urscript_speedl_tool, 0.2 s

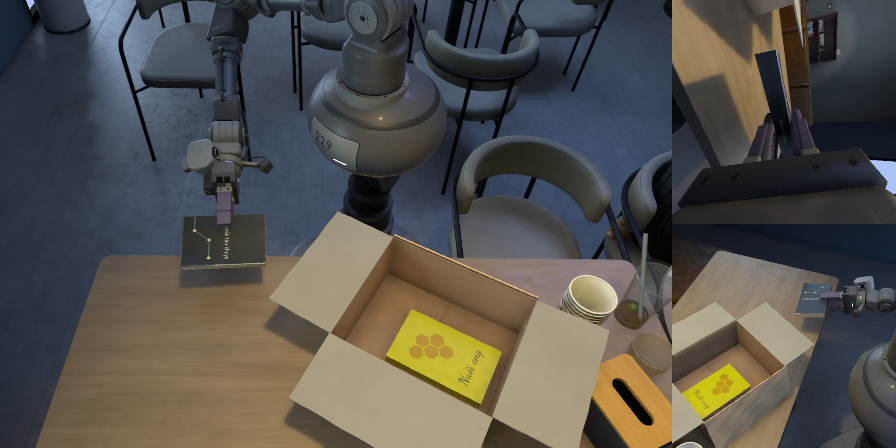R -208 852 739, 8 23 -97, 4 -97 -23, 22. Camera 1723, 2 75 66, 100 -3 0

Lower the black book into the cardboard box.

speedl(in_tool([0.087, 0.211, 0.040, 0.16, 0.41, -0.18]), a=5)
rq_move(255)
